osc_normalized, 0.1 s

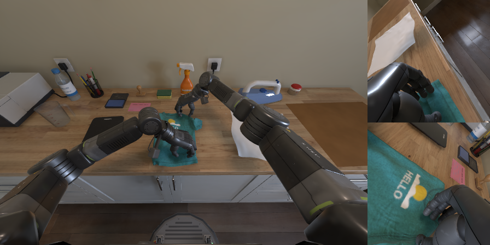R 602 -8 957, 0 0 -100, 9 100 0, 33, tips 15 23 124, 21 70 126, 4 71 125, -13 71 121, -28 73 109. L 355 4 967, 0 1 -100, -4 100 1, 33, tips 15 -23 124, 21 -71 125, 4 -70 125, -13 -71 121, -27 -73 109. Base. Head 0 48. Camera 73 1 1480, 67 0 -74, 0 -100 0

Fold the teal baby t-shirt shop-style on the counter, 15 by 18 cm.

[0.004, -0.001, -0.024, 0.000, 0.000, 0.000, 0.30, 0.000, 0.000, 0.000, 0.000, 0.000, 0.000, 0.000, 0.000, 0.000, 0.000, 0.000, 0.000, 0.000, 0.000, 0.000, -0.005, -0.014, -0.043, 0.000, 0.000, 0.000, 0.31, 0.000, 0.000, 0.000, 0.000, 0.000, 0.000, 0.000, 0.000, 0.000, 0.000, 0.000, 0.000, 0.000, 0.000, 0.000, 0.000, 0.000, 0.000, 0.000, 0.000]
